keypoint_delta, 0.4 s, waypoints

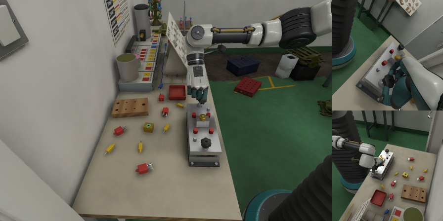R 117 449 560, 0 100 0, 6 0 -100, 15, tips 17 26 106, 18 67 108, 6 45 63, -10 43 56, -22 41 51. Base. Camera 550, -3 67 74, 100 4 0

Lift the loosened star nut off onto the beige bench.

R527517566511500483490500516t500506497i502490497m500500500r500500500l501499501 B500500500
